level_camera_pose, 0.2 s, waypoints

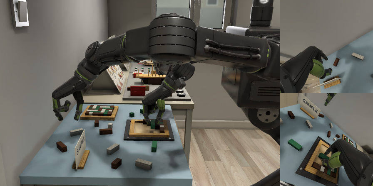R 50 370 889, 0 100 0, -100 0 4, 4, tips 15 33 124, 16 59 125, 7 45 63, -10 43 56, -22 42 51. L -223 301 759, 0 100 0, 100 0 6, 20, tips 15 -22 124, 16 -71 126, 6 -43 74, -10 -40 66, -22 -39 60. Base. Camera 419, 0 28 96, 100 -1 0
R513592472500600500400500504004t500500500i500500500m500500500r500500500l500500500 L444575440500600500600500506020t500500500i500500500m500500500r500500500l500500500 B500500500

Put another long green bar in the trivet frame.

R513597472500600500400500502000t501511497i501490497l501499501 Ll500500499 B500501500
